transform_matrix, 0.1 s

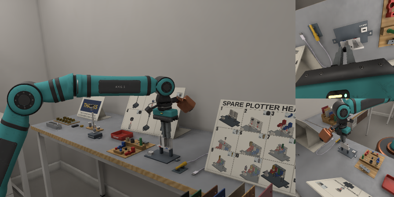R 864 -166 111, 0 0 -100, -29 96 0, 12. Camera 286 -1141 491, 45 88 -18, 88 -46 -8
matrix: -0.958 -0.288 0.004 0.864 -0.288 0.958 -0.002 -0.166 -0.003 -0.003 -1.000 0.111; gripper: 0.012

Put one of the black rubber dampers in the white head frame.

matrix: -0.957 -0.289 0.002 0.864 -0.289 0.957 -0.002 -0.167 -0.001 -0.003 -1.000 0.108; gripper: 0.000
